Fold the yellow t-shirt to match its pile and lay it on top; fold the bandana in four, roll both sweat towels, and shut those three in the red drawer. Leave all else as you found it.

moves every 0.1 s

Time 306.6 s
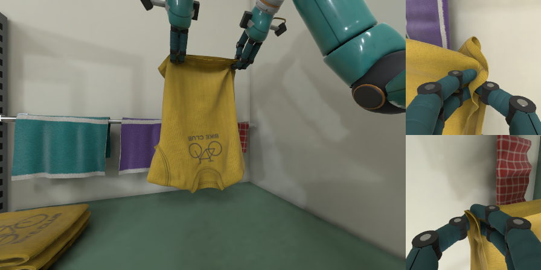C501 R531442367475547585513588455000t500495645i512504647m488506647e577481306 L481442353476547585487412545000t500507646i512496648m488497647e450414244 E485500

hold
hold
hold
hold
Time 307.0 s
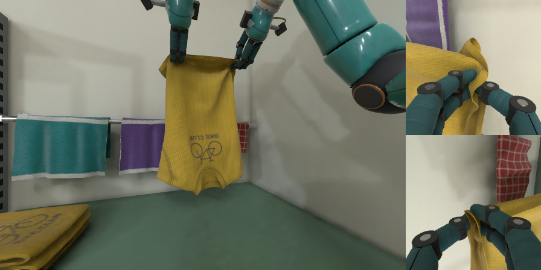C501 R531442367475547585513588455000t500495645i512504647m488506647e577481306 L481442353476547585487412545000t500507646i512496648m488497647e450414244 E485500

hold
hold
hold
hold
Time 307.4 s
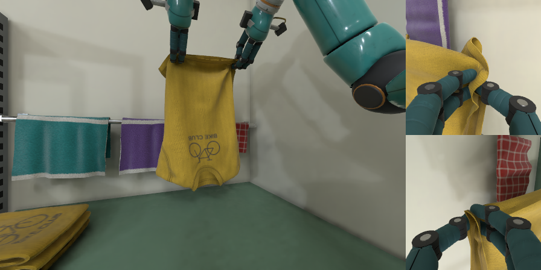C501 R531442367475547585513588455000t500495645i512504647m488506647e577481306 L481442353476547585487412545000t500507646i512496648m488497647e450414244 E485500

hold
R496500505e503496499 L496500504
R492500510500499500500e506492499 L493500507500499500500
R491500512500498500500e507490499 L491500509500498500500
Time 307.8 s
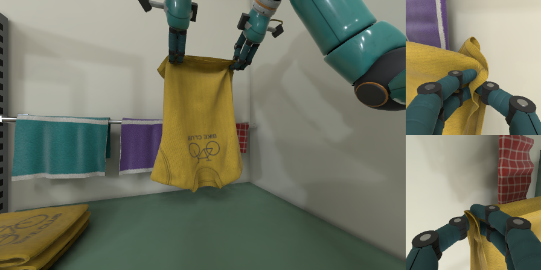C501 R529442369475547585513588455000t500495645i512504647m488506647e578479306 L479442354475547585486412545000t500507646i512496648m488497647e450414245 E485500

R492501512500498500500e506491499 L491501510500498500500
R492499511e505489498 L491500509
R491499511500499500500e504490498 L491499509500499500500
R491500511500498500500e500493500 L491500509501498500500
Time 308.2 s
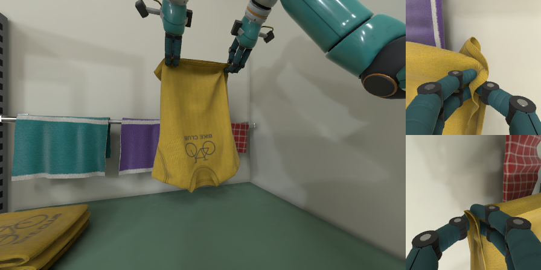C501 R525442374474547584514588455000t500495645i512504647m488506647e580474305 L475442358473547584486412545000t500507646i512496648m488497647e450417247 E485500

R492500512 L491502509
R492500512501499500500 L492500509500499500500
R492499510501499500500 L492498508500498500500
R495500506500499500500 L495500505
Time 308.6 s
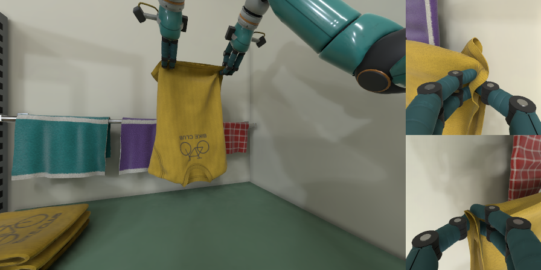C501 R522442379472547584515588456000t500495645i512504647m488506647e578473306 L472442362471547583484412544000t500507646i512496648m488497647e450419250 E485500

hold
R500500500
hold
hold
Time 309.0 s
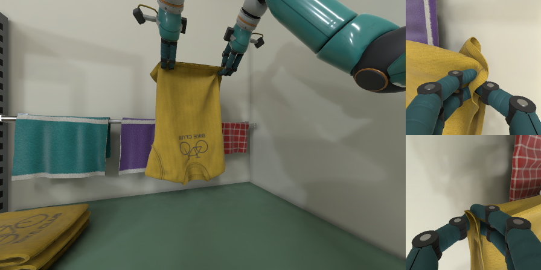C501 R521442380471547583516588455000t500495645i512504647m488506647e577472306 L471442362471547583484412544000t500507646i512496648m488497647e450419250 E485500

hold
hold
hold
E503508
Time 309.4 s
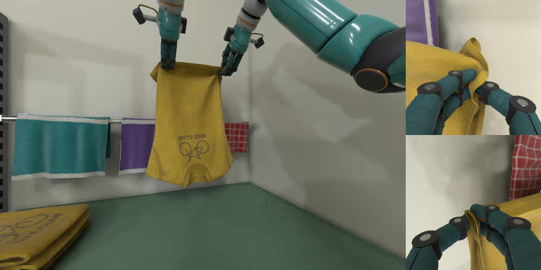C501 R521442380471547583515588455000t500495645i512504647m488506647e577472306 L471442362471547583484412544000t500507646i512496648m488497647e450419250 E485500

E509529
E517551
E520560
E516547
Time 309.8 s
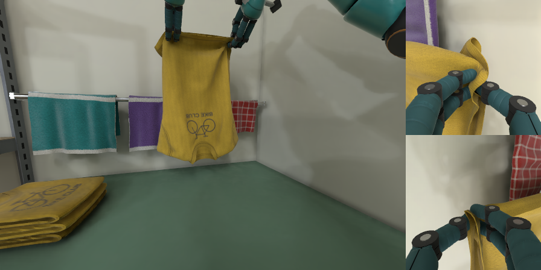C510 R530439378476547585513588455000t500495645i512504647m488506647e581469301 L479439363476547585487412545000t500507646i512496648m488497647e451416252 E488510

hold
hold
hold
hold
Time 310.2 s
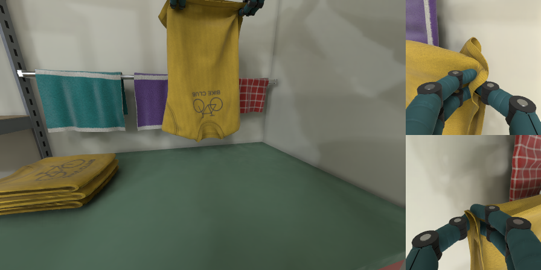C515 R534437377479547586512588454000t500495645i512504647m488506647e584467298 L483437364478547586488412545000t500507646i512496648m488497647e452413253 E490515

hold
hold
hold
hold
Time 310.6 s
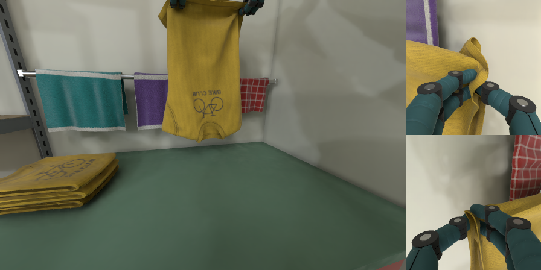C516 R534437377479547586512588454000t500495645i512504647m488506647e584467298 L483437364478547586488412545000t500507646i512496648m488497647e452413253 E490515

hold
hold
hold
hold
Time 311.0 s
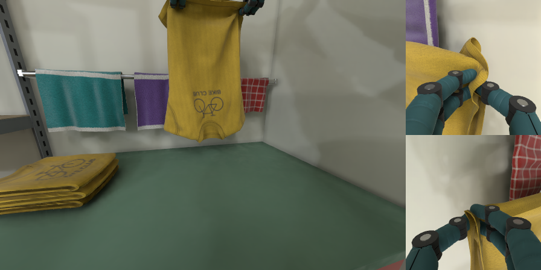C516 R534437377479547586512588454000t500495645i512504647m488506647e584467298 L483437364478547586488412545000t500507646i512496648m488497647e452413253 E490515

hold
hold
hold
hold
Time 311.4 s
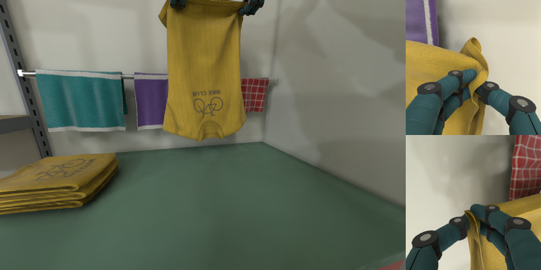C516 R534437377479547586512588454000t500495645i512504647m488506647e584467298 L483437364478547586488412545000t500507646i512496648m488497647e452413253 E490515

hold
hold
hold
R500507500 L500507501
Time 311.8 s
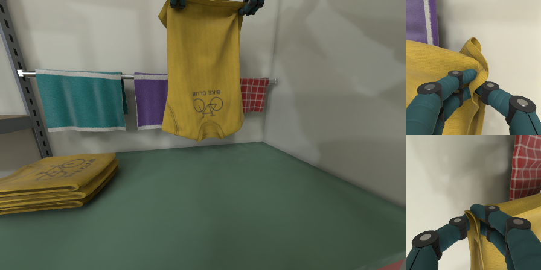C516 R534437377479547586512588454000t500495645i512504647m488506647e584467298 L483437364478547586488412545000t500507646i512496648m488497647e452413253 E490515

R500515501 L500515501
R500518502 L500518502
R500517502 L500517501
R499517500 L500517500
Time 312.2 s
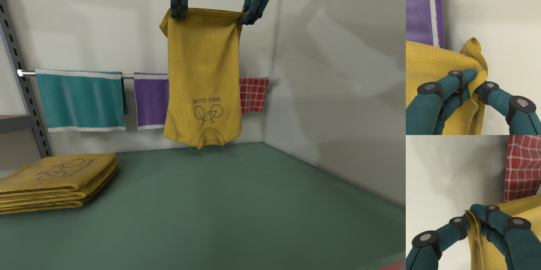C516 R534443377479547586512588454000t500495645i512504647m488506647e586472298 L483444364478547586488412545000t500507646i512496648m488497647e452414254 E490515

R500518500 L500517500
R500517500 L500517501
R500517501 L500518501
R500517500 L500518500
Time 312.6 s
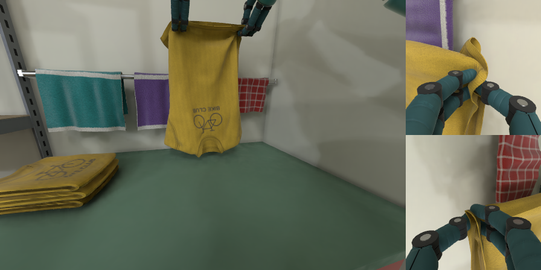C516 R534451377479547586512588454000t500495645i512504647m488506647e588477297 L483451364478547586488412546000t500507646i512496648m488497647e451416256 E490515

R500517499 L500517498
R501515494 L502514493
R503512489e507514496 L503511489
R504509486 L503508486
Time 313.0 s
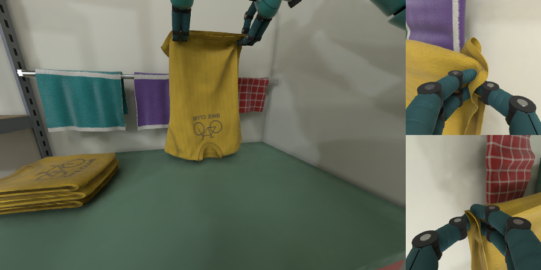C516 R535458375479547586512588455000t500495645i512504647m488506647e591483296 L484458362478547586488412545000t500507646i512496648m488497647e451415255 E490515

R503509485 L503508485e501492492
R503508485 L503509485
R504509486 L504508486
R504512487 L503511487
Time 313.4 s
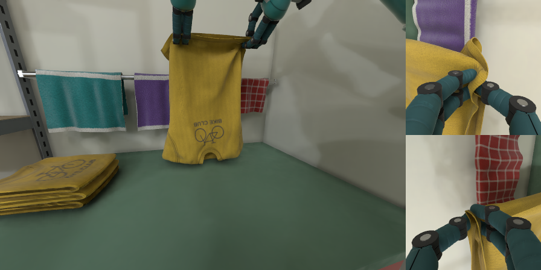C515 R537462368479547586512588454000t500495645i512504647m488506647e595487294 L485462355478547586488412545000t500507646i512496648m488497647e451413252 E490515

R503511487 L503511487
R503511487 L503511487
R503513488 L503512488
R503513489 L503513489
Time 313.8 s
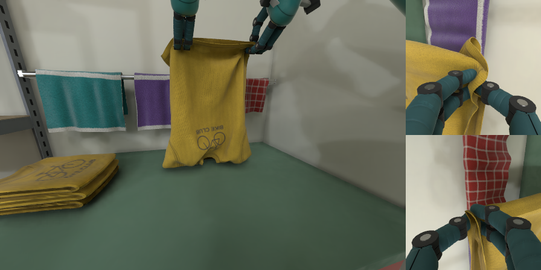C516 R538467363479547586512588454000t500495645i512504647m488506647e599491291 L487467350478547586488412546000t500507646i512496648m488497647e451412251 E490515

R503514491 L502514490
R502515492e505514495 L502515492
R501516494 L502517494e505502502
R500517495 L501517495e505503503
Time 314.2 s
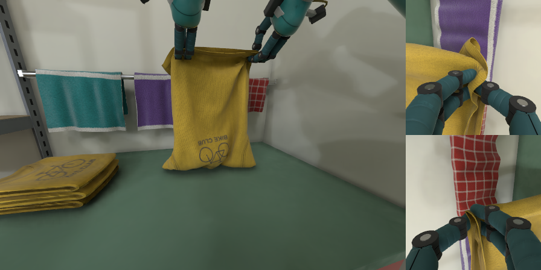C515 R539473359479547586512588454000t500495645i512504647m488506647e602497289 L487474346478547585488412546000t500507646i512496648m488497647e453412252 E490515

R502517496500500501500 L502516496e504503503
R503518497 L503518497e503504504
R505520499 L504518498e502505505
R504499501 L505496502
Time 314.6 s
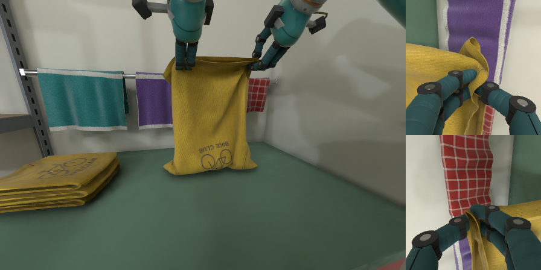C515 R539477358479547586511588454000t500495645i512504647m488506647e603500288 L488479344478547586488412545000t500507646i512496648m488497647e455412253 E490515

L503494505
hold
hold
hold
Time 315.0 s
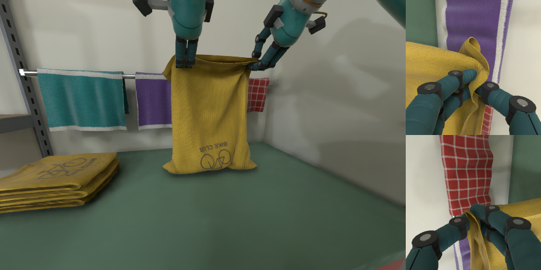C515 R538478358478547586511588454000t500495645i512504647m488506647e603500288 L488478345478547585488412546000t500507646i512496648m488497647e454412253 E490515

R503501502
Re495505501
Re492509501
R502502502e492510501
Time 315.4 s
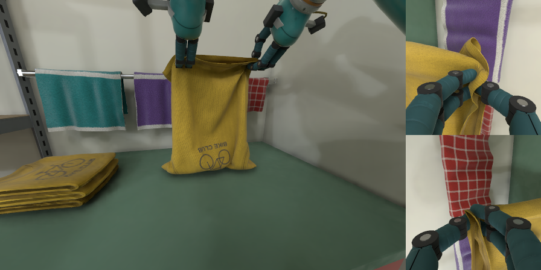C516 R538478358479547586511588454000t500495645i512504647m488506647e600502287 L488478345478547585488412546000t500507646i512496648m488497647e453412252 E490515

hold
hold
hold
hold
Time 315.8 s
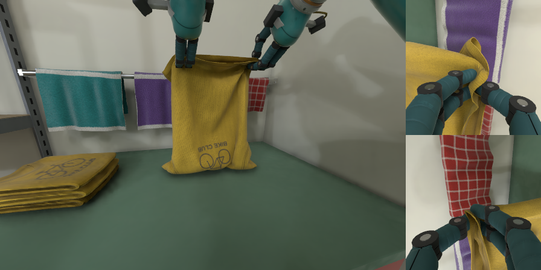C515 R538478358479547586511588454000t500495645i512504647m488506647e600503288 L488478345478547585488412546000t500507646i512496648m488497647e454412253 E490515

hold
hold
hold
hold
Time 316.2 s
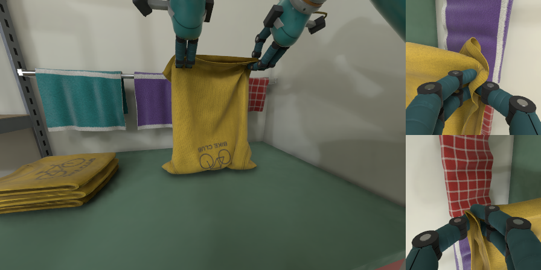C516 R538478358479547586511588454000t500495645i512504647m488506647e599503288 L488478345478547585488412546000t500507646i512496648m488497647e454412253 E490515

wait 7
R500500501 L500500501 B499500500
R500500503 L500500503 B497501500
R500499505 L500500505 B496501500
R500499506 L500500506 B494501500
